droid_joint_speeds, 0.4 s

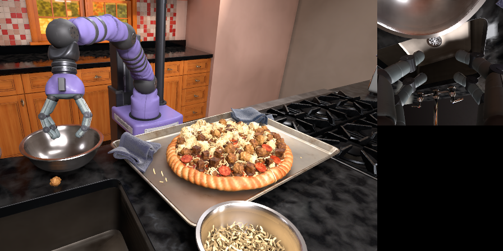R joints 44 42 -9 48 18 70 -121, 556 -489 151, 37 -15 -92, 38 93 0, 42, tips 18 -29 147, 18 29 146, -18 28 146, -18 -29 146. Torso joints 505. Camera 1247 -636 488, -72 56 -42, 59 81 7

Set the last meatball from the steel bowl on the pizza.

[0.12, 0.25, 0.02, -0.31, 0.03, 0.05, -0.04, 0.67, 0.000, 0.000, 0.000, 0.000, 0.000, 0.000, 0.000, 0.000, 0.000, 0.000, 0.000, 0.000, 0.000]
